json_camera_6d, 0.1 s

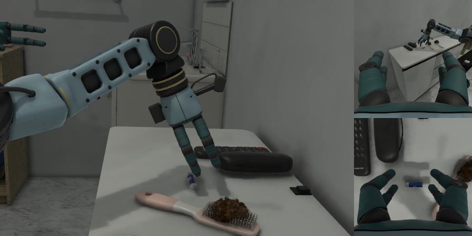R 45 69 726, 38 88 29, 10 28 -96, 68, tips 19 -42 131, 19 42 131, -19 42 131, -19 -42 131. L -409 -209 1036, 87 24 -42, -48 24 -85, 112, tips 19 66 131, 19 -66 131, -19 -66 131, -19 66 131. Camera 316, 6 -96 -27
{"right": {"position": [0.045, 0.069, 0.726], "rotation": [0.920, -0.391, -0.017, 0.100, 0.278, -0.955], "gripper": 0.068, "thumb": [0.019, -0.042, 0.131], "index": [0.019, 0.042, 0.131], "middle": [-0.019, 0.042, 0.131], "ring": [-0.019, -0.042, 0.131]}, "left": {"position": [-0.409, -0.209, 1.036], "rotation": [0.104, -0.939, -0.327, -0.477, 0.242, -0.845], "gripper": 0.112, "thumb": [0.019, 0.066, 0.131], "index": [0.019, -0.066, 0.131], "middle": [-0.019, -0.066, 0.131], "ring": [-0.019, 0.066, 0.131]}}

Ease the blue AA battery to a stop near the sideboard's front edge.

{"right": {"position": [0.045, 0.073, 0.726], "rotation": [0.920, -0.391, -0.017, 0.100, 0.278, -0.955], "gripper": 0.063, "thumb": [0.019, -0.041, 0.131], "index": [0.019, 0.041, 0.131], "middle": [-0.019, 0.041, 0.131], "ring": [-0.019, -0.041, 0.131]}, "left": {"position": [-0.409, -0.209, 1.036], "rotation": [0.102, -0.939, -0.327, -0.477, 0.243, -0.845], "gripper": 0.112, "thumb": [0.019, 0.066, 0.131], "index": [0.019, -0.066, 0.131], "middle": [-0.019, -0.066, 0.131], "ring": [-0.019, 0.066, 0.131]}}
